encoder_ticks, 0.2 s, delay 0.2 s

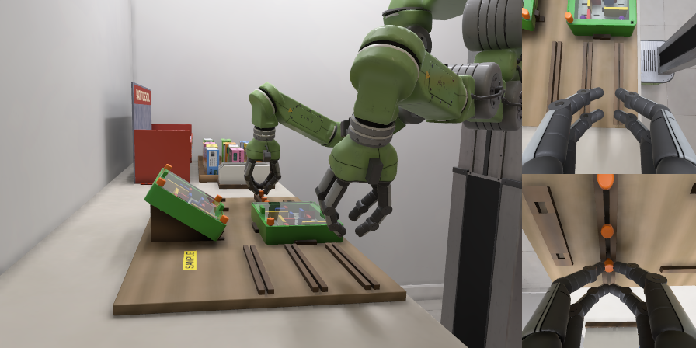R joints -10 -7 54 68 96 157 115, 496 -189 59, 0 -26 -97, 100 0 0, 9, tips 18 -12 146, 18 13 146, -18 6 146, -18 -6 146. L joints 38 -6 91 15 85 -152 32, 445 377 108, 0 -42 -91, -100 0 0, 16, tips 18 16 146, 18 -16 146, -18 -16 146, -18 15 147. Torso joints 758. Base. Camera 683 1002 277, -15 -98 -15, -99 15 2
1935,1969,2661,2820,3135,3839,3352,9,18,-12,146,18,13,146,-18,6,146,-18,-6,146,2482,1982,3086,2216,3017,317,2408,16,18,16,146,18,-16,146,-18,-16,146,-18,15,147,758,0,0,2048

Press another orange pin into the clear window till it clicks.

1923,1920,2838,2718,3049,3927,3264,0,18,-3,142,18,-1,140,-18,-7,139,-18,7,140,2482,1982,3086,2216,3017,317,2408,15,18,16,146,18,-16,146,-18,-16,146,-18,15,146,758,0,0,2048
